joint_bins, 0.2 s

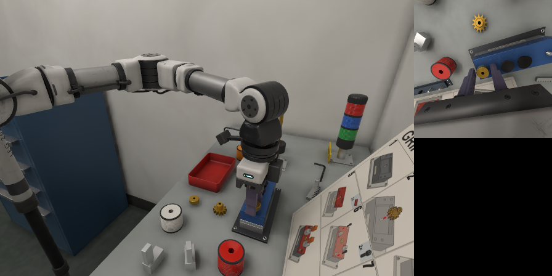R joints -37 91 92 99 90 88 156, 748 -115 73, 0 -1 -100, 62 79 0, 33. Torso joints 626. Base. Camera 594 -459 409, 14 89 -44, 99 -17 -2

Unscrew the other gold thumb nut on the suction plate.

128 128 128 127 128 128 128 0 128 128 128 128
